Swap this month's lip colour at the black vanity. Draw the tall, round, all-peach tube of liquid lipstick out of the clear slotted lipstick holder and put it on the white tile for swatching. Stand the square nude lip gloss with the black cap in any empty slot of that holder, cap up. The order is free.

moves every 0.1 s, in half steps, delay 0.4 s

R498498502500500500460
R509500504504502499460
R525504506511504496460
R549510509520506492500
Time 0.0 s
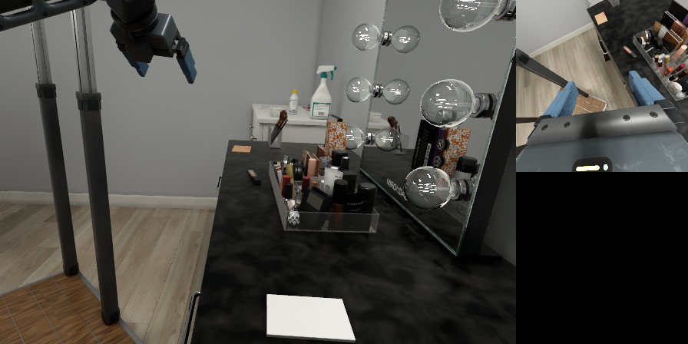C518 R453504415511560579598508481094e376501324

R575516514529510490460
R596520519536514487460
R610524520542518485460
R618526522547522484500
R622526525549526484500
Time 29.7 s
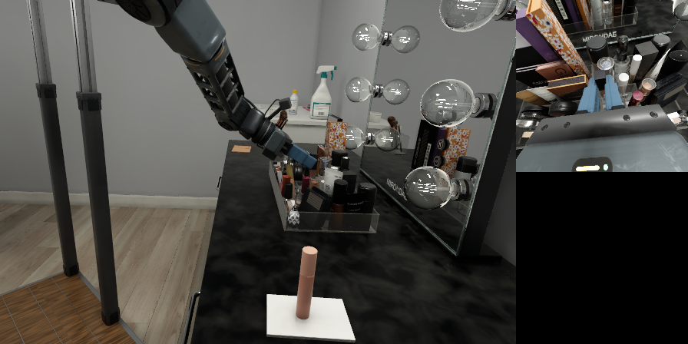C518 R536555441586550503503500400016e460472371

R496508499
R496506499
R498496500
hold
hold
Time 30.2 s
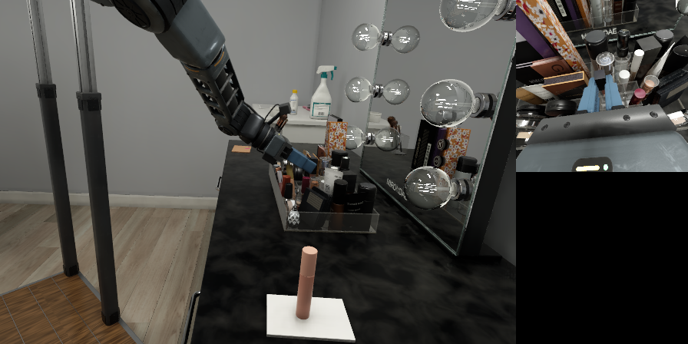C518 R536558441587550503503500400016e460474371

hold
hold
hold
R498496500500500500516
hold
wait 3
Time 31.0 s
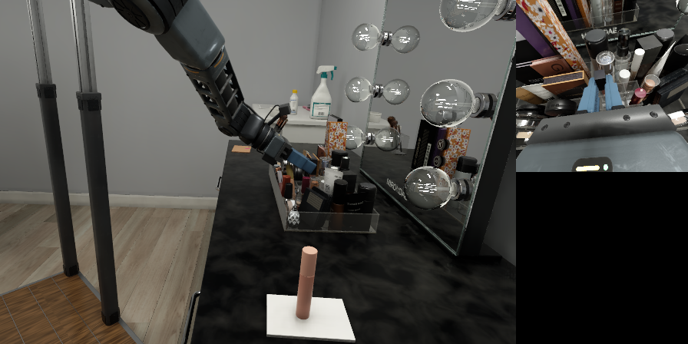C518 R536558441586550503503500400016e460474371

hold
R494490501
R490476500
R482458498
R476442499
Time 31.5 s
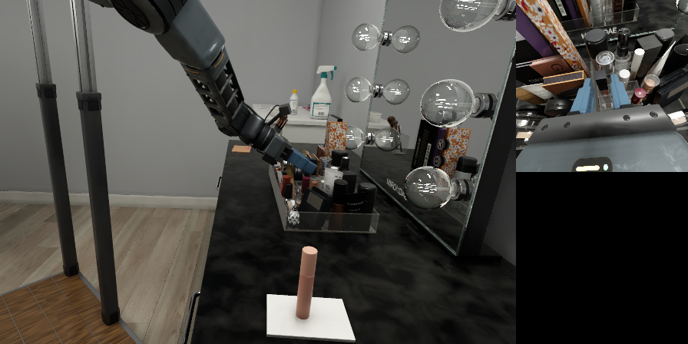C518 R536558441586550503503500400032e460474371

R467430499
R459428499
R461436500e498458479
R471454500e499468485
R482472500e500480492
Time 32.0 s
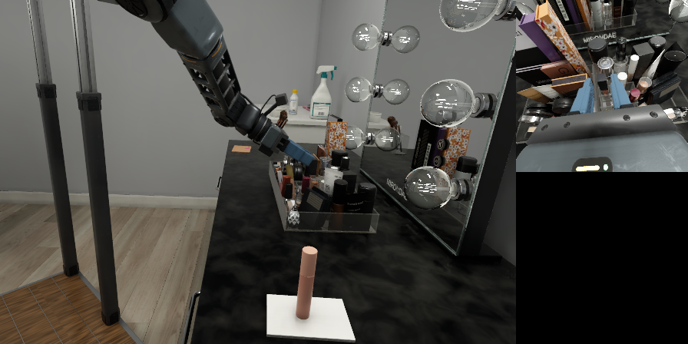C518 R532548440586550503503500400032e460467366

R490486500
hold
hold
hold
hold
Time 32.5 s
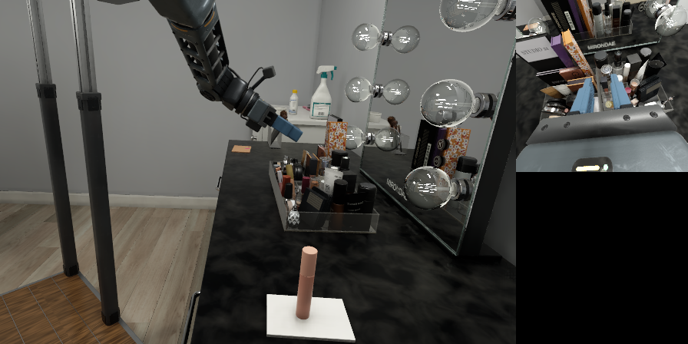C518 R524536440586550503504500400032e459460363

hold
R497496503
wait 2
R498498500
hold
R498496500
hold
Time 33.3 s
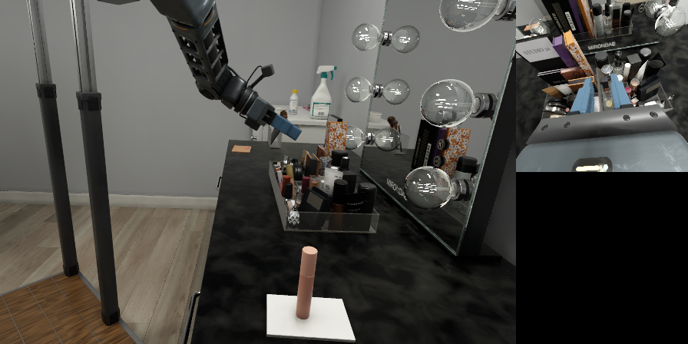C518 R524536440586550503503500400032e460460363

hold
hold
hold
hold
hold
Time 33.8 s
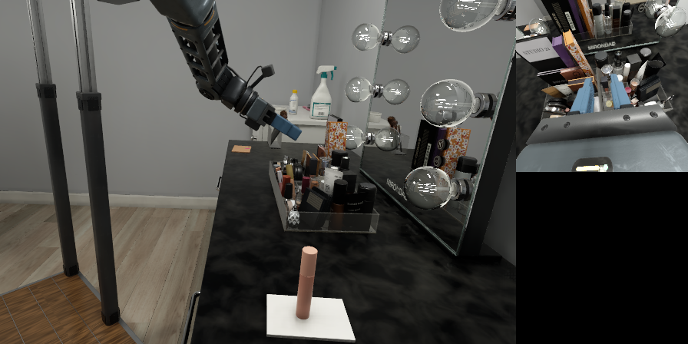C518 R524536440586550503503500400032e460460363

hold
hold
hold
hold
hold
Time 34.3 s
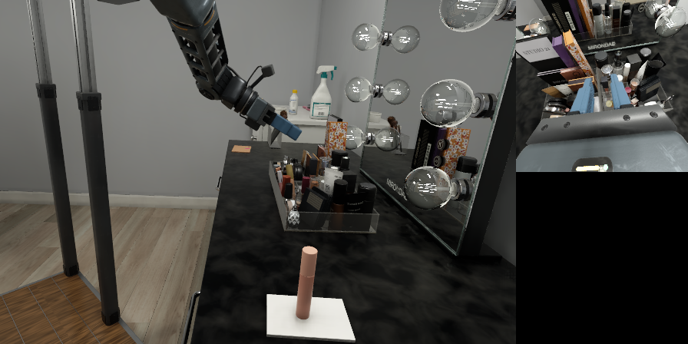C518 R524536440586550503503500400032e460460363

done
